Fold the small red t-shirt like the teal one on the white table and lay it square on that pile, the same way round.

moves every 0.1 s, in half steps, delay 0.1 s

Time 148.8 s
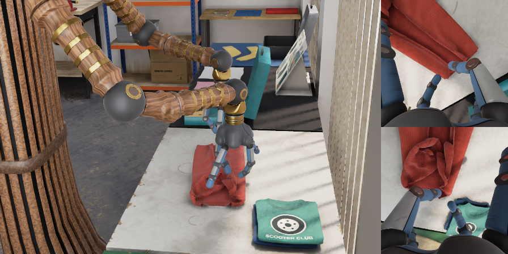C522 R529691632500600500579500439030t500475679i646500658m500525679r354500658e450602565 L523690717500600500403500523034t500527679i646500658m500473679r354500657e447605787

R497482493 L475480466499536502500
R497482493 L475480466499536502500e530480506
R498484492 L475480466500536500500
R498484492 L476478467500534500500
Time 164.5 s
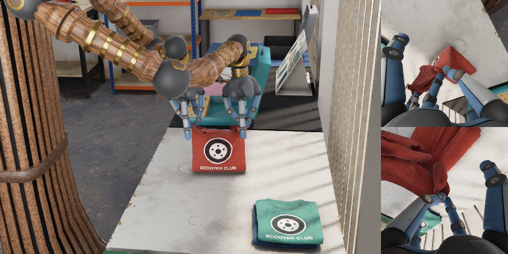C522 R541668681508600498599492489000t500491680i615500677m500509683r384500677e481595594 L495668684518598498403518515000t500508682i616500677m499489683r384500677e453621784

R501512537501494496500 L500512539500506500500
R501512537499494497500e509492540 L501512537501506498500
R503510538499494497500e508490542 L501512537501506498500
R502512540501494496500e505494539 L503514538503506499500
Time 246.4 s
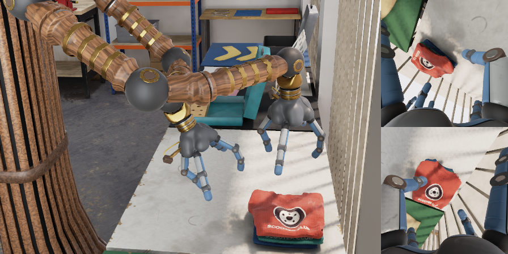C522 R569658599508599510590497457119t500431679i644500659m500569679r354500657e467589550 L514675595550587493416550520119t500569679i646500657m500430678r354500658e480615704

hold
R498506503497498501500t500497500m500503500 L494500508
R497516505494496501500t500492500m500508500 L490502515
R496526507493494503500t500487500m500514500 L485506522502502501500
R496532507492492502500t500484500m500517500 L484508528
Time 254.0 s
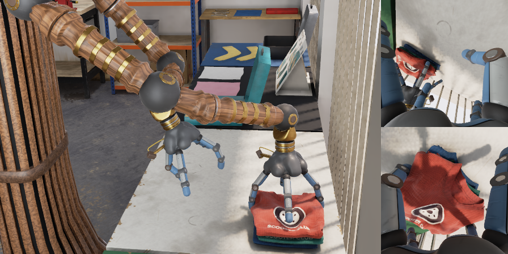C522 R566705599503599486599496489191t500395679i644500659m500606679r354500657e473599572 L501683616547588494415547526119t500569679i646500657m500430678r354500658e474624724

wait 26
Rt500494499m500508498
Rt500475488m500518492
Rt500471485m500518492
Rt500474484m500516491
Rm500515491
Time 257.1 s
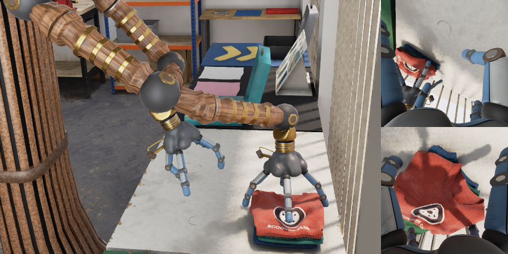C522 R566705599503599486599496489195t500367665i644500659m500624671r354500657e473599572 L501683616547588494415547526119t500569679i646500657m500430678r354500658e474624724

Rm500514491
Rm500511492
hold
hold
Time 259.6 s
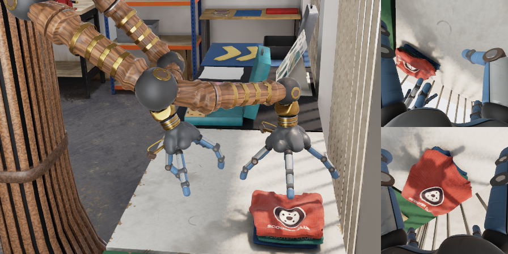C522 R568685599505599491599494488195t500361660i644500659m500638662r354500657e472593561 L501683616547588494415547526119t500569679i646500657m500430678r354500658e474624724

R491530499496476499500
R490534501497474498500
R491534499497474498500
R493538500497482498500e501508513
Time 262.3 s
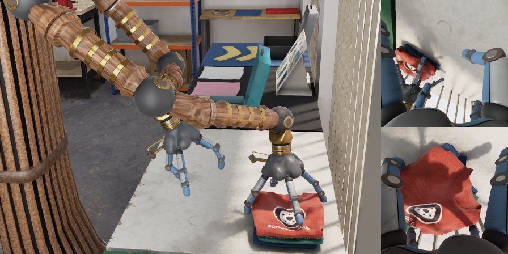C522 R566706598508599489599493512195t500378672i644500659m500621673r354500657e470600567 L501683616547588494415547526119t500569679i646500657m500430678r354500658e474624724

Rt500501501
hold
hold
R497494501t500517506i502500498m500483505
R497490501t500523505m500478505
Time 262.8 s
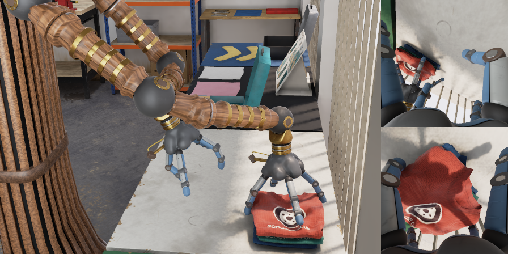C522 R566706598508599489599493512195t500379673i644500659m500620674r354500657e470600566 L501683616547588494415547526119t500569679i646500657m500430678r354500658e474624724

R499488502t500521504m500479504
R499490502t500512501m500485501
R499490502t500508501m500493501
R498490503t500507500m500494500
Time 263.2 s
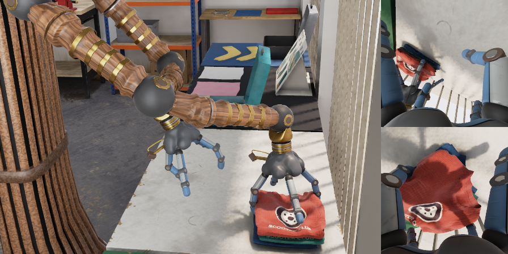C522 R566704598508599489599493512175t500402678i644500660m500596678r354500657e470599566 L501683616547588494415547526119t500569679i646500657m500430678r354500658e474624724

R498488503t500504502i502500498m500491502r501500501
R497490501t500513503i499500501m500469501r504500504
R497492501t500528502i495500504m500449496r507500506
Rt500533499i492500506m500449492r509500507
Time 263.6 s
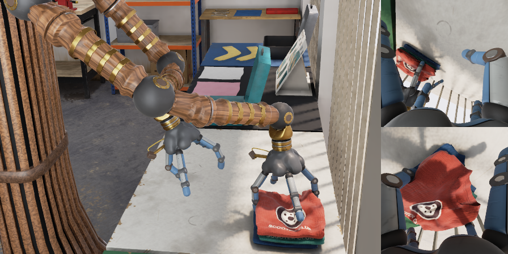C522 R566703598508599489599493512145t500413681i642500661m500577680r356500659e470599565 L501683616547588494415547526119t500569679i646500657m500430678r354500658e474624724

Rt500529495i491500507m500466491r511500508
Ri492500506m500487496r508500506
Rt500505497i492500505m500503501r505500503
Rt500508499i492500505m500500503
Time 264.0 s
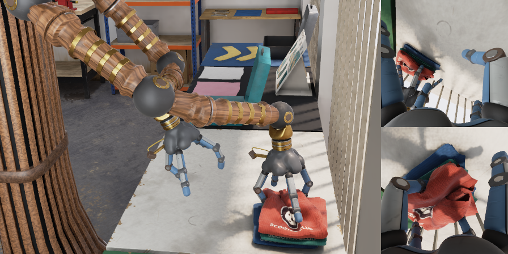C522 R566702598508599489599493512072t500446677i631500669m500537673r372500672e470599565 L501683616547588494415547526119t500569679i646500657m500430678r354500658e474624724

Rt500504500i493500504m500502503
Rt500502501i493500504m500502503r502500501
Rt500500501i497500502m500502502
Rt500499501i500500499m500502502r500500499
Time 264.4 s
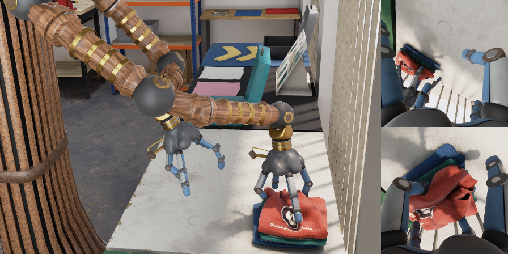C522 R566702598508599489599493512072t500449677i624500674m500540676r373500672e470599565 L501683616547588494415547526119t500569679i646500657m500430678r354500658e474624724

Ri505500497r497500498
Ri508500495m500501501r494500496
Ri510500494r492500495
Ri509500494r492500494
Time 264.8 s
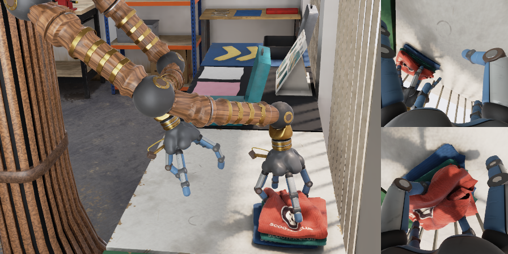C522 R566702598508599489599493512074t500448678i629500670m500542678r370500670e470599565 L501683616547588494415547526119t500569679i646500657m500430678r354500658e474624724

Ri508500494m500501500r493500495
Ri506500495r494500495
Rt500470502i506500494m500514502r494500494
Rt500471501i506500494m500518503r494500494
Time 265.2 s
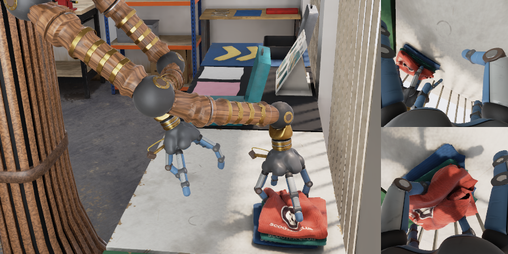C522 R566702598508599489599493512075t500448678i638500664m500543678r362500664e470599565 L501683616547588494415547526119t500569679i646500657m500430678r354500658e474624724

Rt500471500i503500496m500518503r497500497
Rt500471495i500500499m500518502r500500499
Rt500471494m500519501
Rt500472492m500519500
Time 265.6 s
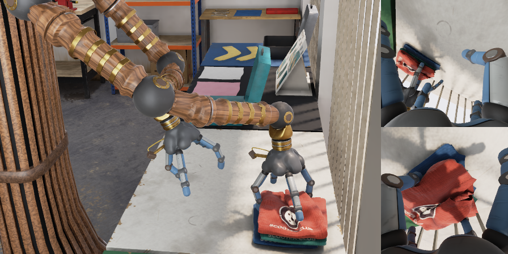C522 R566702598508599489599493512138t500406678i641500660m500564682r359500660e470599565 L501683616547588494415547526119t500569679i646500657m500430678r354500658e474624724

Rt500480493m500519499
Rt500485495m500519498
Rt500490497m500519497
Rt500492498m500519496
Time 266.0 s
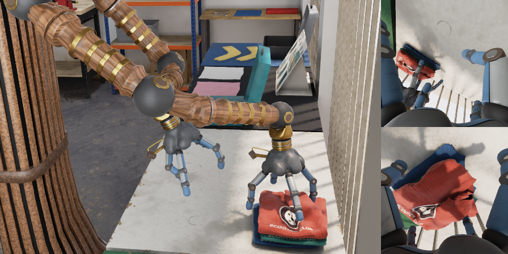C522 R566702598508599489599493512188t500380670i640500660m500588681r360500661e470599565 L501683616547588494415547526119t500569679i646500657m500430678r354500658e474624724

Rt500492497m500519495
Rt500492496m500519494
Rt500492495m500518493
Rt500491495m500518492
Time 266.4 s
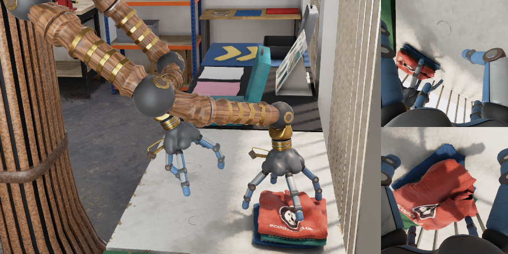C522 R566702598508599489599493512195t500370666i640500660m500610675r360500661e470599565 L501683616547588494415547526119t500569679i646500657m500430678r354500658e474624724

R499492502t500493495m500518491
R499484502t500495497m500515492
R499474502m500511494
R499462504m500508496
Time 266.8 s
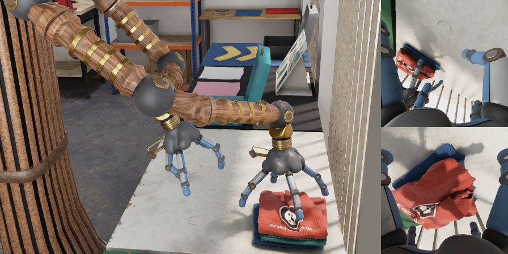C522 R566700598508599489599493512195t500361660i640500660m500630666r360500661e470598564 L501683616547588494415547526119t500569679i646500657m500430678r354500658e474624724

R502456504500502500500m500506497e512478493
R505456503502508501500m500505497
R508458503504512501500
R510456507506516499500
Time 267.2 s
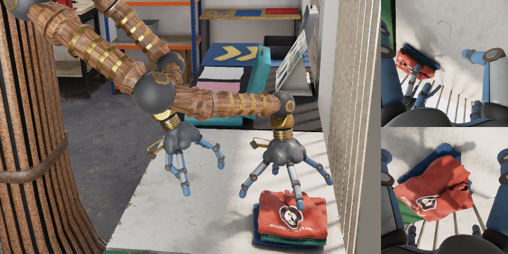C522 R567692598508599490599493508195t500361660i640500660m500638662r360500661e471595561 L501683616547588494415547526119t500569679i646500657m500430678r354500658e474624724

R511456505506516499500
R510458507504516501500
R510460507504518501500
R510458507504518501500
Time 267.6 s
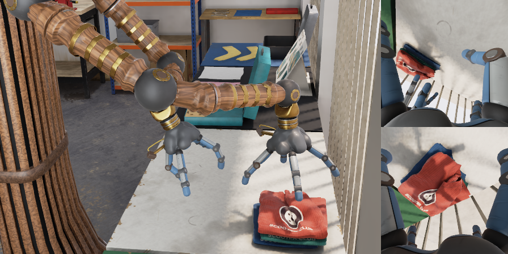C522 R570682600507600493599493493195t500361660i640500660m500638662r360500661e472592561 L501683616547588494415547526119t500569679i646500657m500430678r354500658e474624724

R509462504506516499500e514480505
R507470504506512499500
R503480502503506499500
hold
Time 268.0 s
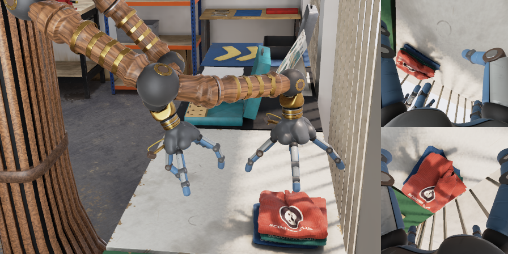C522 R572676600507600496598493484195t500361660i640500660m500638662r360500661e473589560 L501683616547588494415547526119t500569679i646500657m500430678r354500658e474624724

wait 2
R496498502
Rt500501501m500501500
Rt500506505i501500500m500494505r498500499
Rt500517512i504500498m500481512r499500500
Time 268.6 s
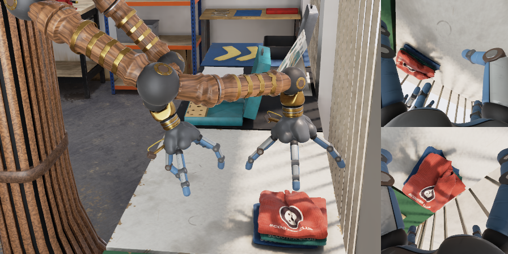C522 R572675600507600496598493484195t500361661i640500660m500639661r360500661e473589560 L501683616547588494415547526119t500569679i646500657m500430678r354500658e474624724

Rt500526516i501500501m500473516r496500498
Rt500523513i504500498m500477513r499500500
Ri502500499
Rr499500500
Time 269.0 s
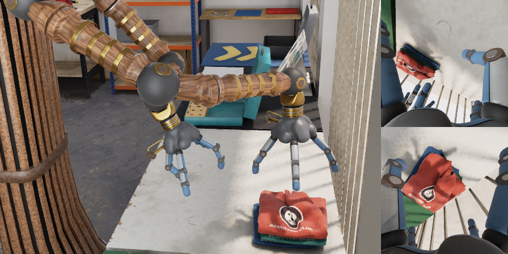C522 R572675600507600496598493484195t500387677i645500658m500613677r357500659e473589560 L501683616547588494415547526119t500569679i646500657m500430678r354500658e474624724

Rt500502501
Rr498500499
R499498502t500503500m500497500r498500499
R507504500t500508500m500492500
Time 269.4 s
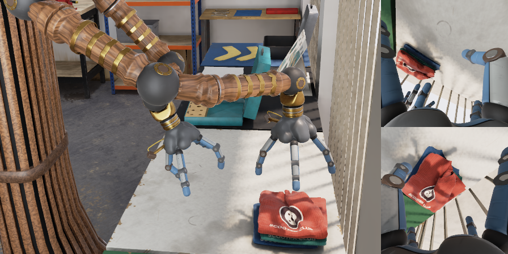C522 R572675600507600496598493484195t500391679i646500658m500610679r355500658e473589560 L501683616547588494415547526119t500569679i646500657m500430678r354500658e474624724

R514510500500498500500t500512500m500488500
R511506502t500511500m500489500
Rt500508500m500489500
Rt500505500m500489500
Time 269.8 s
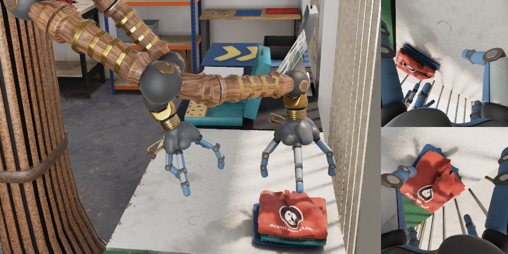C522 R575677600506600496599493485173t500404679i646500658m500597679r355500659e475589563 L501683616547588494415547526119t500569679i646500657m500430678r354500658e474624724

Rt500505500m500489500
Rt500506500m500489500
Rt500507500m500489500
Rt500508500m500489500
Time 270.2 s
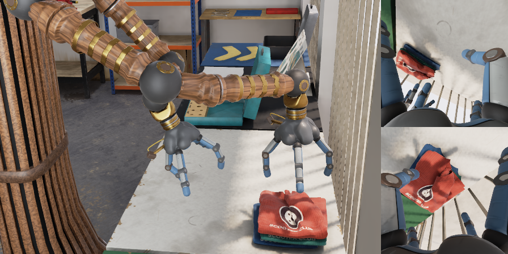C522 R575677600507600496599493485153t500411679i646500658m500583679r355500659e475589563 L501683616547588494415547526119t500569679i646500657m500430678r354500658e474624724

R497498498t500508500m500489500 L498498499 B500500501
R494498491t500508500m500489500 L496498495500502500500 B500500504
R490498483500502500500t500508500m500488500 L492498490 B500500507
R488498478500504500500t500508500m500488500 L490498486500504500500 B500500509
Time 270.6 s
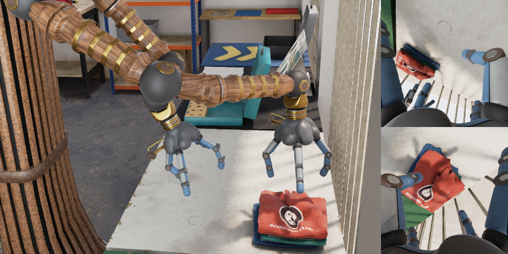C522 R575677600507600496599493485130t500421679i646500658m500570679r355500659e475589562 L501683616547588494415547526119t500569679i646500657m500430678r354500658e474624724

R486498471500504500500t500508500m500488500 L488500482500504500500 B500500511
R484498463499506502500t500508500m500488500 L487498479500506500500 B500500513
R482498459499506502500t500511500m500487500 L485498476500506500500e508492481 B500500515
R480496455498506499500t500512500m500487500 L485498473498508499500e509492480 B500500517
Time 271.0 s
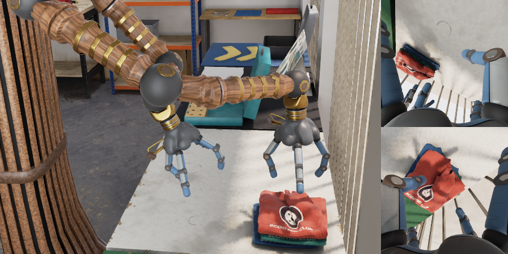C522 R575677599506600496599493485106t500431679i646500658m500556679r355500659e476591561 L500683615547588494415546526119t500569679i646500657m500430678r354500658e472623723

R477498448498508499500t500512500m500487500e479502467 L482498469498508499500e506494477 B500500519
R475498444500510500500t500512500m500487500e479500467 L484498467500508500500 B500500521
R474496442500508500500t500513500m500487500 L481498463500508500500 B500500522
R474498439500508500500t500513500m500487500 L479498464499510502500 B500500522
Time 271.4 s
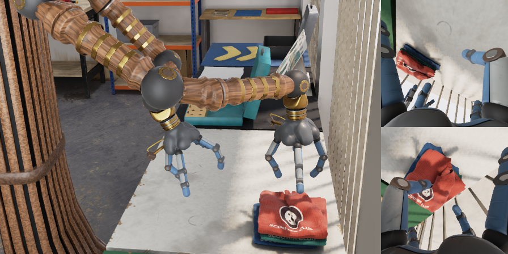C522 R575677599507600496599492485071t500448679i646500658m500539679r355500659e476592557 L501683615547588494415547526119t500569679i646500657m500430678r354500658e470622723

R474498439499510502500t500513500m500488500 L479498464497510501500 B500500523
R472498438499510502500t500513499m500493499 L480498462498510499500 B500500523
R474498439500510500500t500513500m500495499e474502463 L480498462500510500500 B500500523
R472498438500510500500t500512500 L480498462500510500500 B500500523
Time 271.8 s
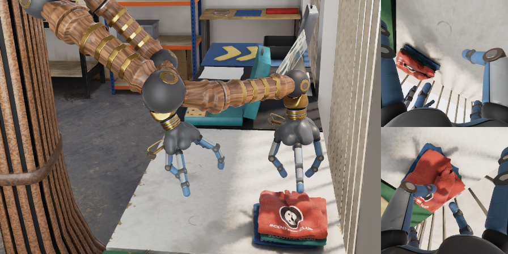C522 R575677599507600496599493485047t500463679i646500658m500529679r355500659e477594555 L501683615547588494415546526119t500569679i646500657m500430678r354500658e466621724

R474496439500508500500t500502499i499500500m500492498r499500499 L480498465498508499500e507490471 B500500523
R475498444499508502500t500511494i496500503m500480490r502500501 L480498465498508499500 B500500521
R477498448499508502500t500502499i501500499m500498499r499500498 L482498469500508500500 B500500520
R477498451500508500500t500512496i498500502m500490494r500500499 L483498472500508500500 B500500519
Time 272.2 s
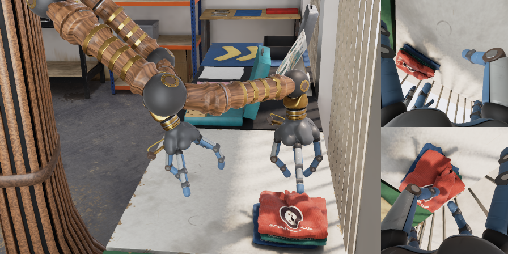C522 R575677599506600496599493485023t500474676i643500659m500516674r358500661e478595554 L501683615547588494415547526119t500569679i646500657m500430678r354500658e464620724

R480498455500506500500t500516493i494500505m500484490r501500501 L485498473500508500500 B500500517
R482498459500506500500t500496502i501500499m500509504r494500494e485500480 L485498476500506500500 B500500515
R485498466t500491505e490496483 L487498479498506499500 B500500513
R487496472500504500500r492500493 L490498483 B500500510
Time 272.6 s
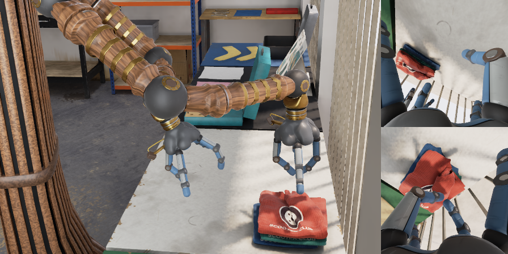C522 R575677599507600496599493485013t500480674i642500661m500513672r360500663e478596553 L501683616547588494415546526119t500569679i646500657m500430678r354500658e461619724

R489498481i503500498r497500497 L491498489499504502500 B500500508
R492498487499502502500r497500497 L493498493 B500500506
R494498494r497500497
Rr497500497 L497498501
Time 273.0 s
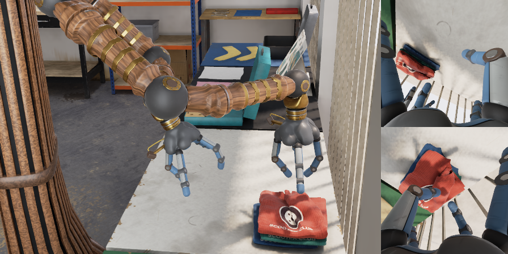C522 R575677600506600496599493486034t500473679i646500657m500526678r357500660e479596553 L501683616546589494415546526119t500569679i646500657m500430678r354500658e461619724

L497498501
hold
hold
hold
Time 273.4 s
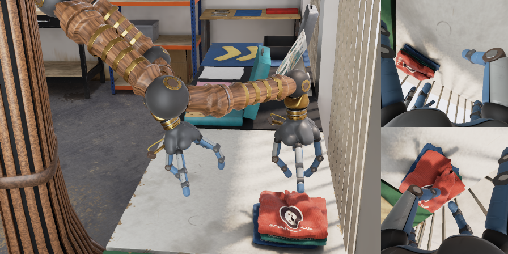C522 R575677599506600496599494485034t500473679i646500657m500526678r354500657e479596553 L501683616546588494415546526119t500569679i646500657m500430678r354500658e461619724

R500502500501496503500
R504506498499490504500
R508512498500484507500
R509516497501480510500
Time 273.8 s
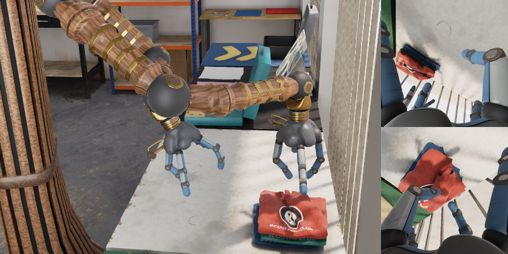C522 R576679599503600496600497493034t500473679i646500657m500526678r354500657e481595555 L501683616546588494415546526119t500569679i646500657m500430678r354500658e461619724

R511516495501480510500
R512516496501478510500
R512516496501478510500
R511516495501480510500
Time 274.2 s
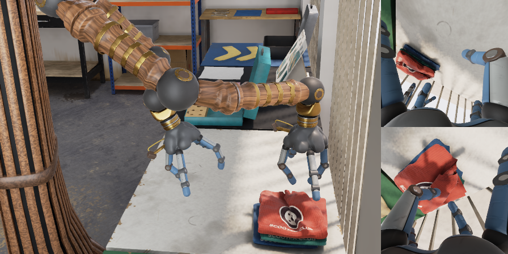C522 R579684597495600497599506509034t500473679i646500657m500526678r354500657e487592562 L501683616546588494415546526119t500569679i646500657m500430678r354500658e461619724

R511516495501480510500
R511516495501478510500
R511516495501478510500
R511518495501480510500
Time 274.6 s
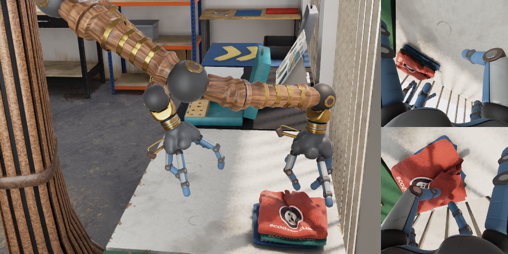C522 R582688596487599496596514525034t500473679i646500657m500526678r354500657e494590571 L501683616546588494415546526119t500569679i646500657m500430678r354500658e461619724

R507522497500486507500
R503528499499490502500
R500534500
R497534501
